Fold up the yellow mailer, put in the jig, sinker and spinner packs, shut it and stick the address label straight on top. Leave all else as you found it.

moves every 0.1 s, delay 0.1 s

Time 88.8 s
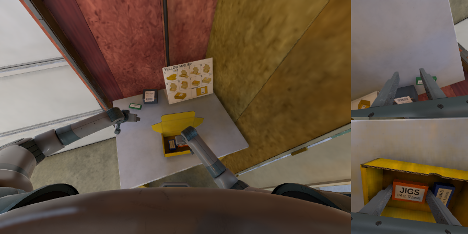C558 R516727338496598520402500482089e569661255 L427703376505588548400502508056e369618282 E500557

L482498569506505500500
L482497569506505500500
L482497568507505500500
L483504565506504500500e530495538
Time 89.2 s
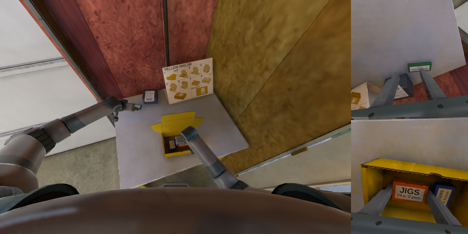C558 R516727338496598520402500482089e568661255 L421703399509585553401501514056e374616292 E500557

L485517559506504501500e539499539
L489528546
L493535528503502501500
L497531512
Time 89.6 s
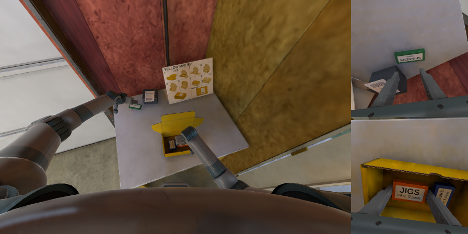C558 R516726338496598520402500482089e569661255 L415709417511582557402500519056e385615304 E500557

hold
hold
hold
L501500498
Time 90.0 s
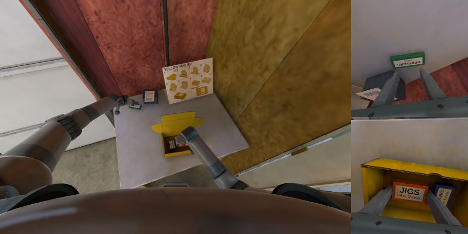C558 R516727338496598520402500482089e568661255 L415715419511581558402500520056e392618308 E500557

hold
L501499498
hold
hold
hold
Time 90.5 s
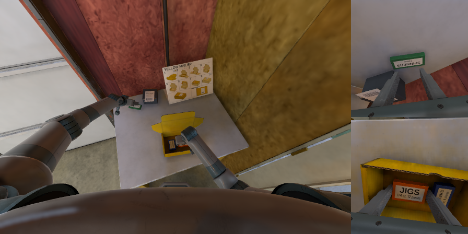C558 R516727338496598520402500482089e568661255 L415716419511581558402500519056e392618308 E500557

R502499499
hold
hold
R501499499500500500510 L501498499501500500540
L501498499501500500540
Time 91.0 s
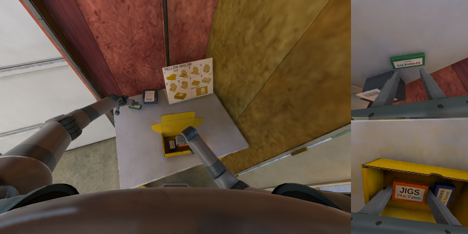C558 R516726338496598520402500482089e569661255 L415716419511581558402500519056e392618308 E500557

L501498499500500500540
L501498498500500500520
hold
hold
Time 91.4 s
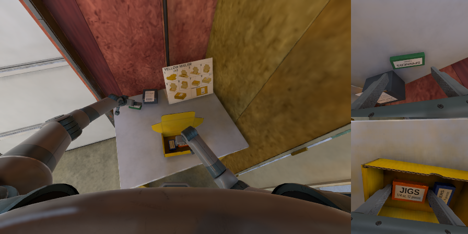C558 R516726338496598520402500482099e569661255 L415716419511581558402500519116e392618308 E500557

R501493500 L501504499
R501481500 L501513499
R501465500 L501523498
R501450499 L501528498
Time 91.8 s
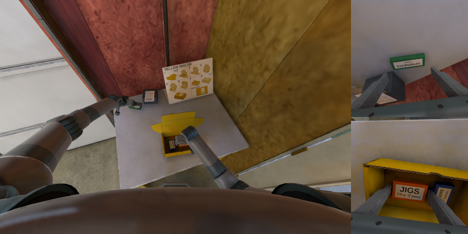C558 R516725338496598520402500482099e569661255 L415717419511581558402500520116e394619308 E500557

R506442500501500500500 L500525498
R516441503503500500500
R531451507507500501500
R547467511510500502500
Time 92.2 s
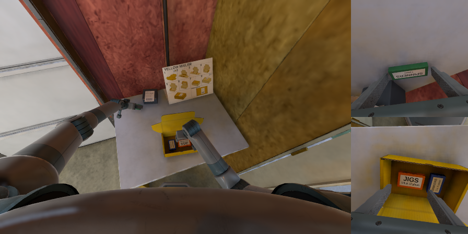C558 R518707338496597522402500482099e570660256 L415726419512581558402500520116e402623310 E500557

R559481514513500502500
R566488516514500502500
R567490517515500502500
R567490517515500502500 L501498498
